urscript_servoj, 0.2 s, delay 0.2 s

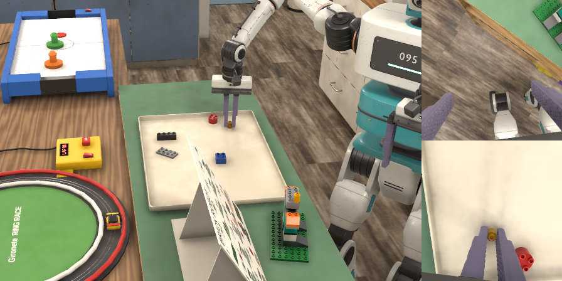R joints 66 122 -101 119 86 -56 -39, 160 -549 24, 0 0 -100, 58 -81 0, 15. L joints 107 39 -89 108 -74 97 -111, 414 151 253, 0 0 -100, 0 -100 0, 128. Torso joints 329. Base. Camera 1664 483 1042, -69 -51 -51, -60 80 2
servoj([1.1555, 2.1345, -1.7696, 2.0772, 1.4943, -0.9787, -0.6789]) # right
rq_move(226) # right
servoj([1.8655, 0.6872, -1.5482, 1.8776, -1.2891, 1.6993, -1.9289]) # left
rq_move(0) # left
set_torso([0.329])
set_base([0.000, 0.000, 0.0000])

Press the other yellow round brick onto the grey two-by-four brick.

servoj([1.1502, 2.1712, -1.7017, 2.1046, 1.5311, -1.0348, -0.6938]) # right
rq_move(254) # right
servoj([1.8655, 0.6890, -1.5480, 1.8791, -1.2890, 1.6991, -1.9291]) # left
set_base([0.000, 0.000, -0.0003])
